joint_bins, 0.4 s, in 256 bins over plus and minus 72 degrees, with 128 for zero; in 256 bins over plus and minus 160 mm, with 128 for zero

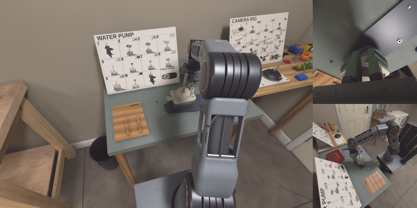R joints 18 26 90 1 66 -165, 519 -148 96, -2 3 -100, -55 -83 -1, 15. Torso joints 424. Base. Head -14 49. Camera 16 147 590, 64 -16 -75, -25 -97 0

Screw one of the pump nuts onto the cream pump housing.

128 128 128 128 128 122 0 128 128 128 128 128 128
